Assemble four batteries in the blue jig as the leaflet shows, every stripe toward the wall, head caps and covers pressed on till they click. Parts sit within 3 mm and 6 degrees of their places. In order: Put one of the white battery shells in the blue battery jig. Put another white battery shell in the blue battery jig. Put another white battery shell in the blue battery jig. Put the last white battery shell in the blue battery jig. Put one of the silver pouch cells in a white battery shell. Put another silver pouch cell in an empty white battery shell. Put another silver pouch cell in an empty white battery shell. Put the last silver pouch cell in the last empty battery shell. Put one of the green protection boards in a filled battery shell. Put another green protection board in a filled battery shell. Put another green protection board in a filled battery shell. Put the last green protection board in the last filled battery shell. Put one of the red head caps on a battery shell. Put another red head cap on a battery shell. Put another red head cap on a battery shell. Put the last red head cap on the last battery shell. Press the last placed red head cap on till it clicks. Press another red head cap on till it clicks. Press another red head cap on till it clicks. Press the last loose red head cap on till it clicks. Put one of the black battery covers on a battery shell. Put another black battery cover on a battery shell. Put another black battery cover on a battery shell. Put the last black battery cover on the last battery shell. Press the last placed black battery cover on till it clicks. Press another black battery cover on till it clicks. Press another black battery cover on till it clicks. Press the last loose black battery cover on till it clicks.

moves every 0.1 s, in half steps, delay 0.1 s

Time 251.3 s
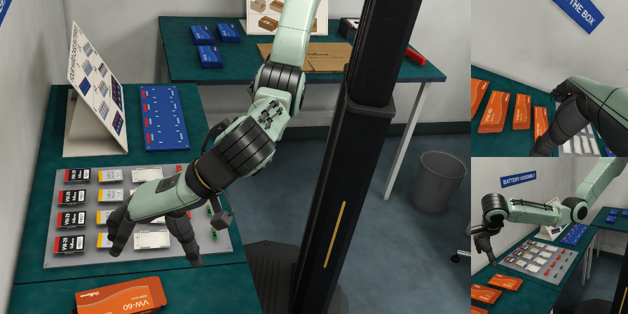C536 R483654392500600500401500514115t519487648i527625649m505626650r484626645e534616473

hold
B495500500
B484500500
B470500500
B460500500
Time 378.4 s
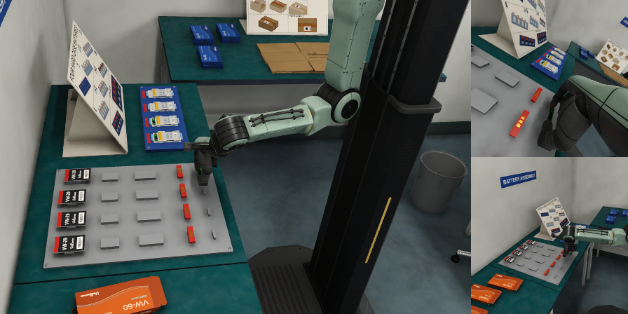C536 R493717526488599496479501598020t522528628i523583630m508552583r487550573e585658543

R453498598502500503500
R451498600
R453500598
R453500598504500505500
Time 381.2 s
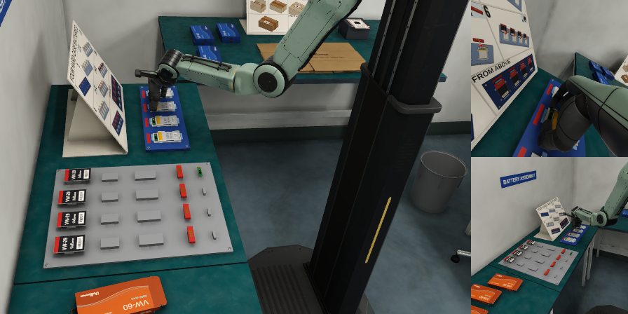C536 R445722623482598499479497598020t522528628i523583630m508552583r487550573e541650557

R500510500
R500506500
R500504500
R502504499
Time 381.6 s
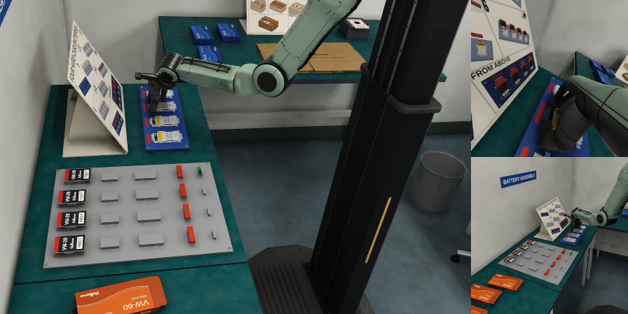C536 R445724623481598499480497598020t522528628i523583630m508552583r487550573e540650557

R500502500
R498502501
hold
R502502499
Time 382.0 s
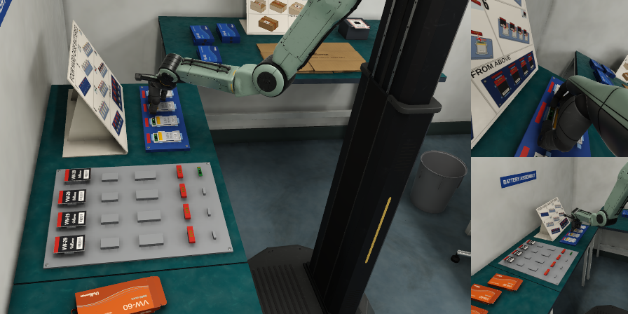C536 R445725623481598499480497598020t522528628i523583630m508552583r487550573e540650557

hold
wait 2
Ri500499500
Ri500499500
Rt500499500i500501500
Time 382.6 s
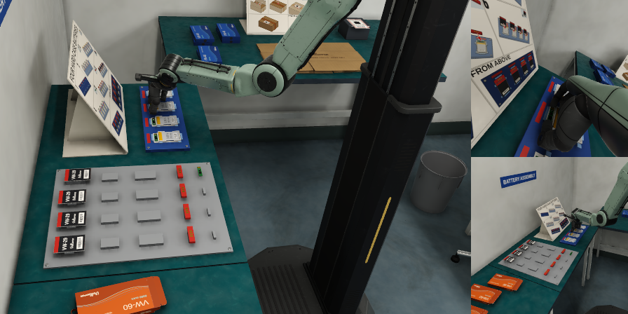C536 R445725623481598499480497598020t522529628i523583631m508552583r487550573e540650557

hold
Rt500498500i500502500
Rt500498500i500502500
Rt499494501i499506499
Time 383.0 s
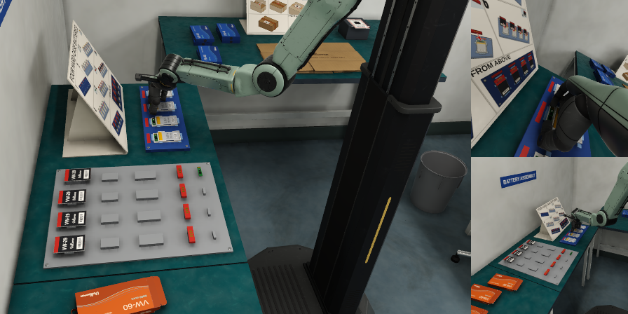C536 R445725623481598499480497598022t522527628i523584630m508552583r487550573e540650557

Rt499493502i499505500m500500503r500499503
Rt499493502m500500505r500499505
R500502500m500500505r500499505
R500496500t500498501m500500504
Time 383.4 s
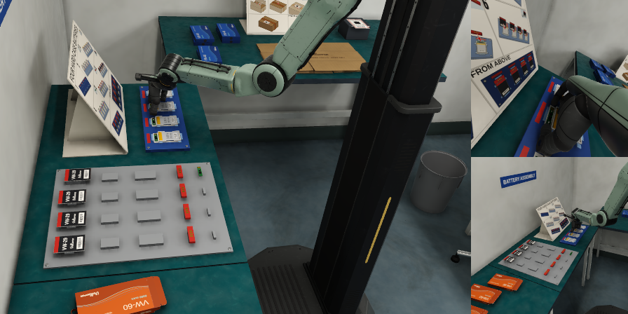C536 R445725623481598499480498598031t521521629i522590630m508552587r487548577e540650557

R500482500t501500500r500500502
R503470493t500502499
R509466481t500503499
R520472463t500502499
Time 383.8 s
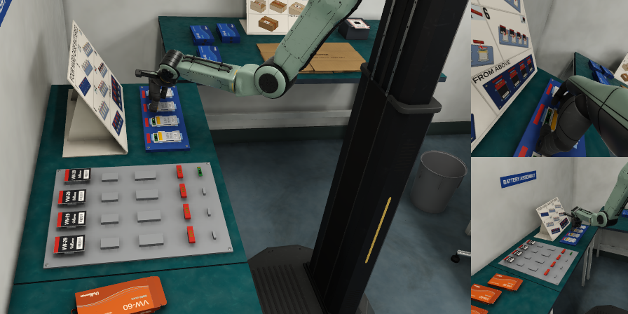C536 R446721622481598499480497598031t522521629i522590630m508552589r487548579e542650556

R532480442500500497500
R542486422
R549494408498500497500
R553500402498500497500
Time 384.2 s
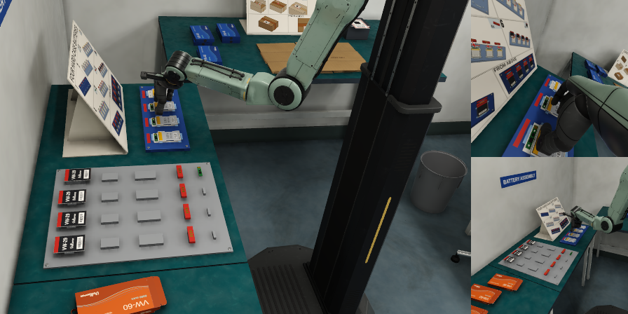C536 R453716608482598499480497598030t522523629i522590630m508552589r487548580e551654549

R553500402499498496500
R553502402499498496500
R554502404499500496500
R553502402498500494500
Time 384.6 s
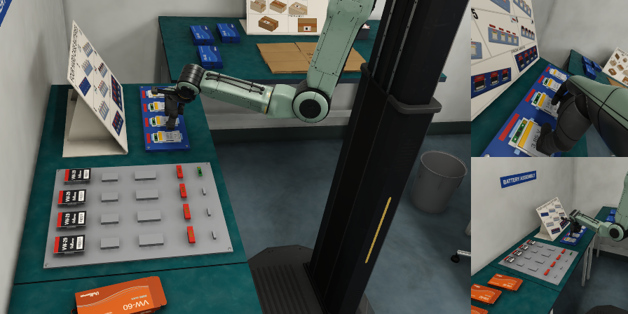C536 R465716587485599499480497598030t522523629i522590630m508552589r487548580e567658541

R553502402
R551504404496498495500
R551502404496498495500
R553502402
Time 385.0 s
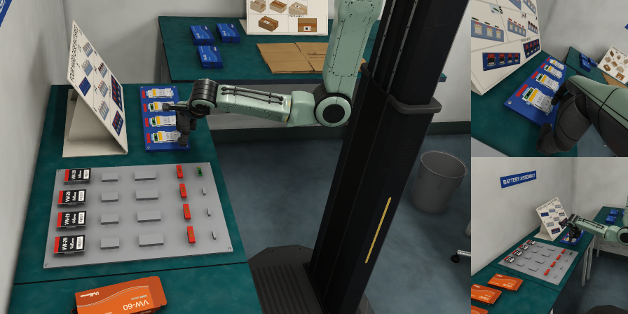C536 R477716566488599499480498598030t522523629i522590630m508552589r487548580e579658538

R553504402499500496500
R551506406498498494500
R547508414
R537512431
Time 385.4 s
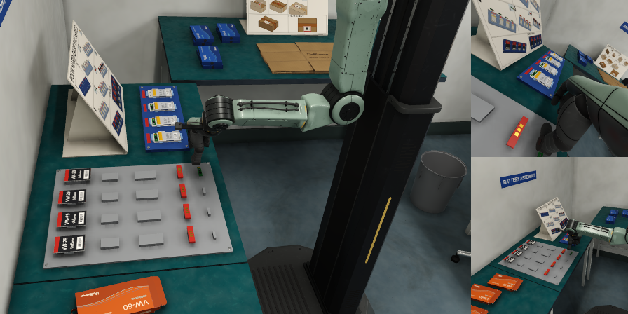C536 R489717545490599500479498598030t522522629i522590630m508552589r487548580e587658541

R524516455
R512514476
hold
hold
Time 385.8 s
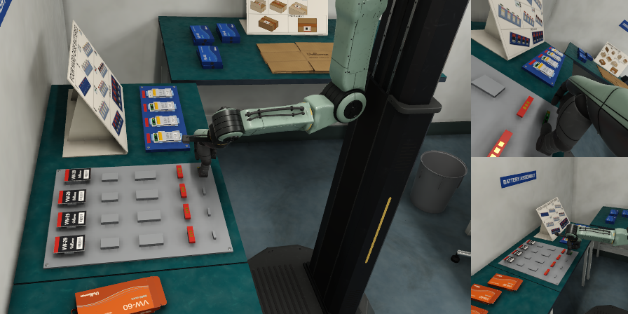C536 R494719537490600499479499598030t522522629i522590630m508552589r487548580e588657544

hold
R502512499498500497500
R500524497
R500526497
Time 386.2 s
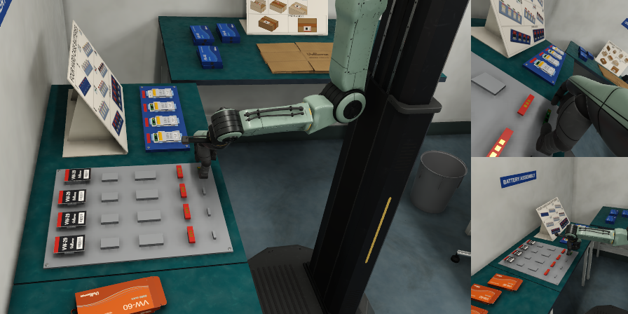C536 R494721537492600498479501598030t522522629i522590630m508552589r487548580e588657544

R500522500
R500512500
hold
R500500500
